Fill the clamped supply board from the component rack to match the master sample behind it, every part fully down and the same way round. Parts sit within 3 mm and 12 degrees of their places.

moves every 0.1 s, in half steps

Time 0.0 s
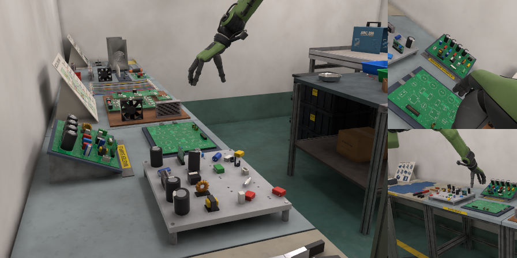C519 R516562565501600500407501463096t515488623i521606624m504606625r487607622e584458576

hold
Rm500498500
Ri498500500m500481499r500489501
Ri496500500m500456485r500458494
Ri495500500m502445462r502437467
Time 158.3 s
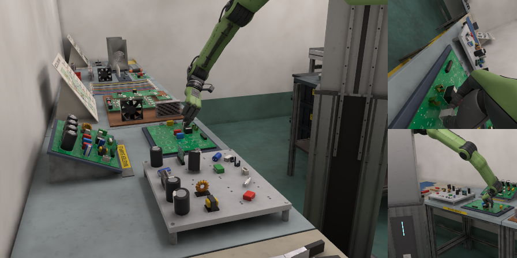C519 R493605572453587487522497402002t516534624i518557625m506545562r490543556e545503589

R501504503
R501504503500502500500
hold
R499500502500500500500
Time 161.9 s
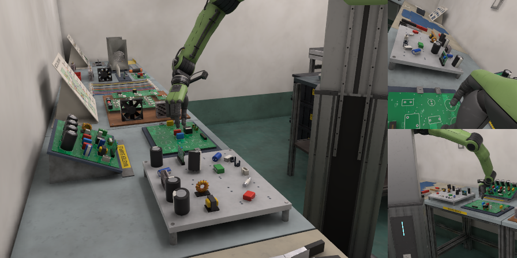C519 R490594539507598482465486407023t515520624i515573625m506543574r490540566e531491586

R507492443491526478500
R505490444491526478500
R502488447489526479500
R501488449491524480500
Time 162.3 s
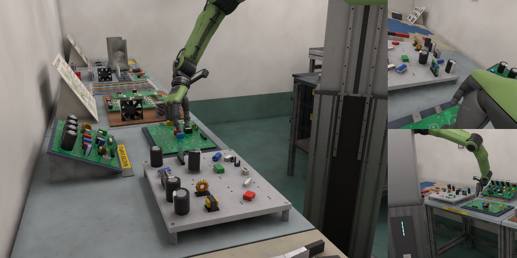C519 R491592528518595474446487417023t515520624i515573625m506543574r490540566e531492585

R502486452492526479500
R500484451492526479500
R502484452491526478500
R505484451491526478500
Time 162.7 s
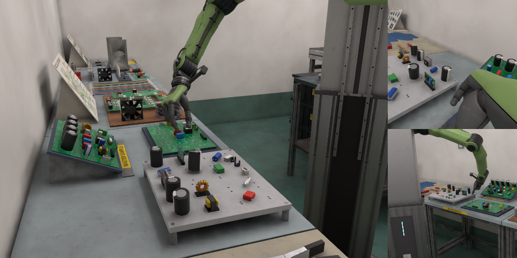C519 R492588517527589464430493429023t515520624i515573625m506543574r490540566e530493583

R505484454492526479500
R504482455492526479500
R503482457491524478500
R503482457491524478500
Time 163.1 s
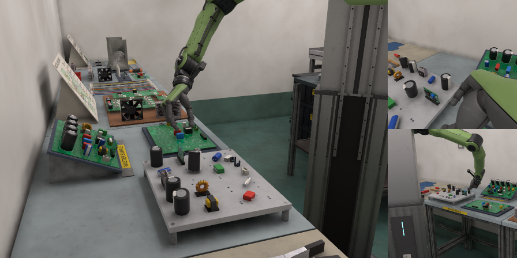C519 R493584507534582453418501443023t515520624i515573625m507543574r490540566e529493582

R506484461491522480500
R507486467492518483500
R506490475493514489500
R503494483495510492500
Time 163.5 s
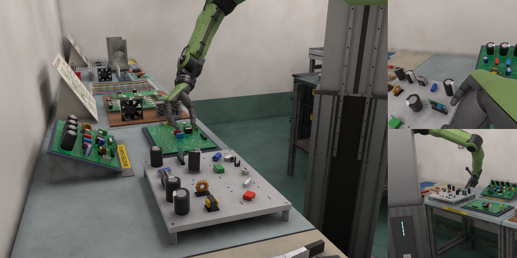C519 R494582501536575445412508454023t515520624i515573625m506543574r490540566e528493582

R502496489
hold
R500500500
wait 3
B500500503
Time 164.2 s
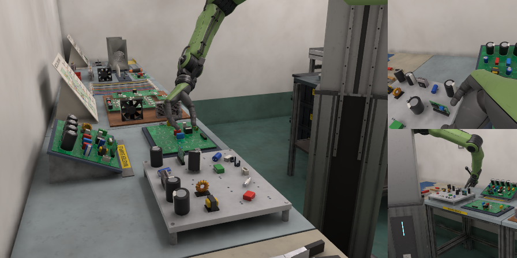C519 R494581500536574444411508454023t515520624i515573625m506543574r490540566e529494581

B500500513
B500500528
B500500543
R501498496 B500500555
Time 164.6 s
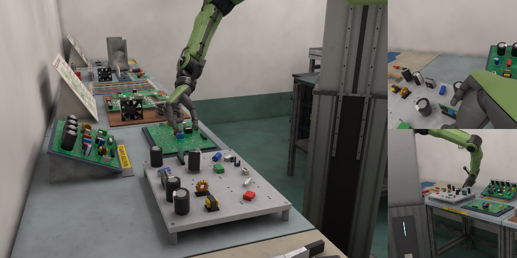C519 R497581491540574446415508448023t515520624i515573625m506543574r490540566e525494574

B500500564
R502498497 B500500572
B500500576
B500500577
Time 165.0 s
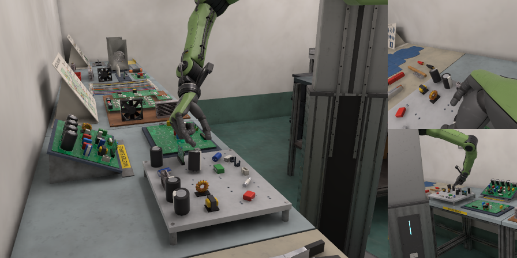C519 R507581464550574455427508432023t515520624i515573625m506543574r490540566e517494552

B500500576
B500500571
B500500562
B500500552
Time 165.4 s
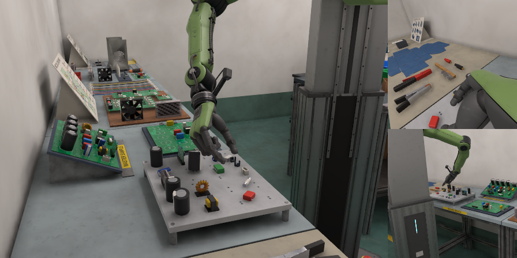C519 R522581440558575467442509419023t515520624i515573625m506543574r490540566e515494528

R499500503 B500500539
B500500525
B500500511
R498502501
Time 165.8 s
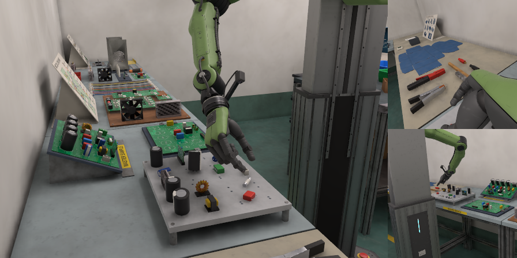C519 R530581431560575472449509414023t515520624i515573625m507543574r490540566e515494518

hold
hold
R500500500
hold
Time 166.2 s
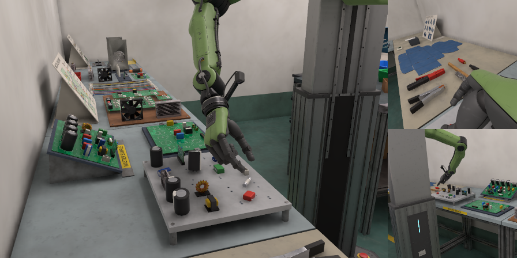C519 R529581431560574471449508414023t515520624i515573625m507543574r490540566e515494518

hold
R500504500
R500518500e500518500
R502534499e500536500
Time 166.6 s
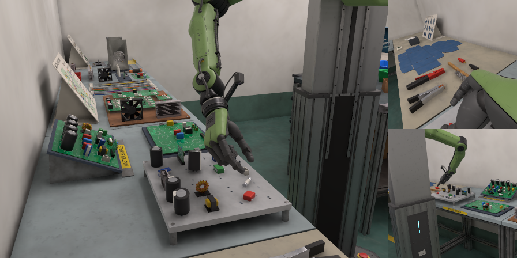C519 R529583431560575471449508414023t515520624i515573625m506543574r490540566e515495518

R502548499e504548503
R499550498e503550501
R499542498e499542498
R501526497
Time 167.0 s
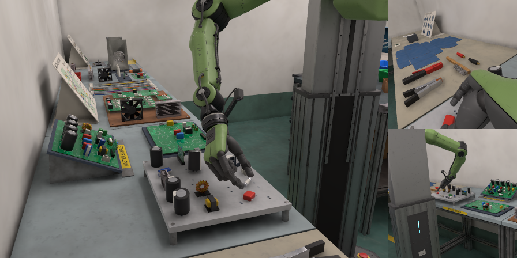C519 R529593431560574471449508414023t515520624i515573625m507543574r490540566e515505519

hold
R501500502
hold
hold
